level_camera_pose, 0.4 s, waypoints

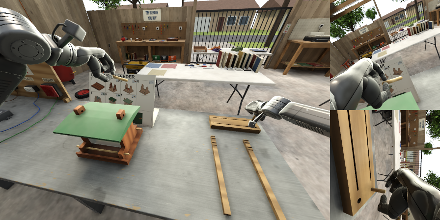R 507 426 496, 62 76 22, -33 0 94, 11, tips 17 28 106, 17 66 107, 6 43 75, -10 40 66, -21 39 60. L -193 152 408, 31 90 31, -7 35 -93, 1, tips 18 -34 107, 19 -54 108, 6 -45 62, -10 -43 56, -22 -42 51. Base. Head 10 31. Camera 493, -1 60 80, 100 2 0
R627607374562576522467500594011t500500500i500500500m500500500r500500500l500500500 L452538352531590531493535407001t500500500i500500500m500500500r500500500l500500500 B500500500 E500500

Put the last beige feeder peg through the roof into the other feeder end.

R627608374562575522467500594011 L452538352531590531493535407000t500492496i501506497l500500501 E499500
